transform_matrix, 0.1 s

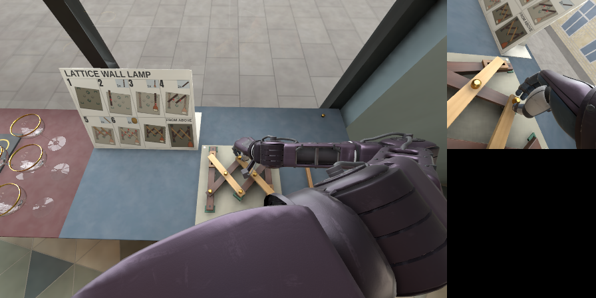R 336 -186 64, 0 0 -100, 98 20 0, 14, tips 12 27 104, 19 54 105, 5 53 105, -8 36 47, -18 35 43. Base. Head -22 63. Camera 108 -27 655, 42 -17 -89, -38 -92 0
matrix: -0.199 0.980 0.003 0.336 0.980 0.199 0.003 -0.186 0.002 0.004 -1.000 0.064; gripper: 0.014; thumb: 0.012 0.027 0.104; index: 0.019 0.054 0.105; middle: 0.005 0.053 0.105; ring: -0.008 0.036 0.047; little: -0.018 0.035 0.043
base: 0.000 0.000 0.000
head: -0.390 1.098

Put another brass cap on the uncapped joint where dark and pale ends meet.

matrix: -0.199 0.980 0.003 0.339 0.980 0.199 0.003 -0.185 0.002 0.003 -1.000 0.074; gripper: 0.018; thumb: 0.012 0.024 0.104; index: 0.019 0.055 0.105; middle: 0.005 0.055 0.105; ring: -0.009 0.035 0.047; little: -0.018 0.035 0.044
